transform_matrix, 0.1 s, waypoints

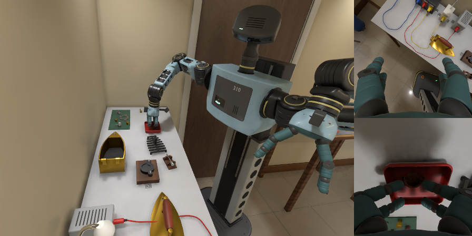R 295 -371 14, 8 -2 -100, 35 94 1, 29, tips 19 -22 109, 19 22 109, -19 23 109, -19 -23 109. L 315 375 318, 43 8 -90, 27 -96 3, 112, tips 19 66 131, 19 -66 131, -19 -66 131, -19 66 131. Base. Camera 720 496 583, -51 -73 -46, -84 53 10
right matrix: -0.935 0.346 0.078 0.295 0.346 0.938 -0.022 -0.371 -0.081 0.006 -0.997 0.014; gripper: 0.029; thumb: 0.019 -0.022 0.109; index: 0.019 0.022 0.109; middle: -0.019 0.023 0.109; ring: -0.019 -0.023 0.109
left matrix: 0.865 0.265 0.425 0.315 0.254 -0.964 0.085 0.375 0.432 0.034 -0.901 0.318; gripper: 0.112; thumb: 0.019 0.066 0.131; index: 0.019 -0.066 0.131; middle: -0.019 -0.066 0.131; ring: -0.019 0.066 0.131
base: 0.000 0.000 0.000

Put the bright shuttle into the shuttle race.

right matrix: -0.934 0.347 0.081 0.298 0.346 0.938 -0.026 -0.376 -0.085 0.004 -0.996 0.040; gripper: 0.034; thumb: 0.019 -0.026 0.109; index: 0.019 0.025 0.109; middle: -0.019 0.026 0.110; ring: -0.019 -0.025 0.109
left matrix: 0.865 0.266 0.425 0.316 0.254 -0.963 0.084 0.375 0.432 0.035 -0.901 0.318
